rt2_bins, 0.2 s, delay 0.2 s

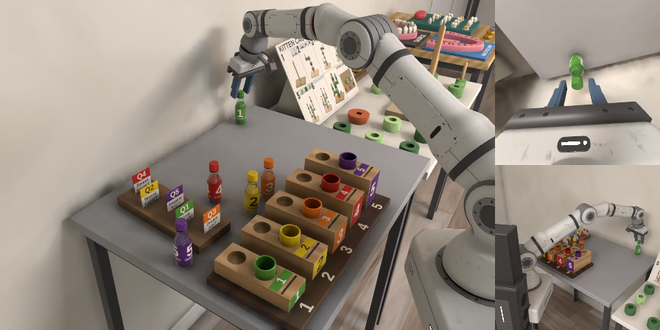R 563 -616 888, 23 -21 -95, 66 75 0, 42. Base. Camera 471 610 1417, 5 -84 -54, -100 -6 1

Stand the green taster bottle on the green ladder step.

0 128 128 128 128 128 128 158 128 128 128
